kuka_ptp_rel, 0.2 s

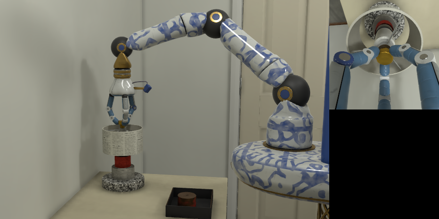R joints 17 45 39 74 -28 70 -44, 612 54 233, 0 0 -100, 40 92 0, 22, tips 0 -17 147, 17 8 146, -17 11 146. Torso joints 566. Base. Camera -10 1356 489, 33 -93 -15, -94 -34 0

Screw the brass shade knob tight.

PTP_REL {A1 -2.58, A2 -1.04, A3 -4.67, A4 -0.17, A5 3.51, A6 -0.73, A7 23.40}
GRIP(7.0)
